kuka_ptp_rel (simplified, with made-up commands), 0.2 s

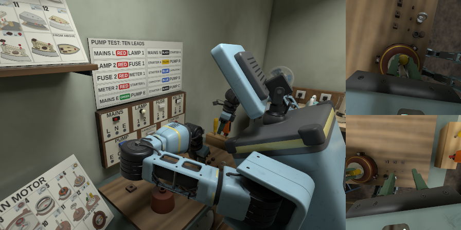R joints 150 61 -105 129 -81 82 51, 428 -248 217, 24 6 -97, 26 -96 0, 46. L joints 123 26 -95 117 -86 62 1, 401 -22 126, -1 -40 -91, -100 0 1, 24. Torso joints 398. Base. Camera -31 664 651, 63 -70 -33, -74 -67 1

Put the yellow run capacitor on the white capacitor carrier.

L: PTP_REL {A1 -0.20, A2 0.00, A3 -0.16, A4 0.00, A5 -0.27, A6 -0.14, A7 0.01}
L: GRIP(0.0)
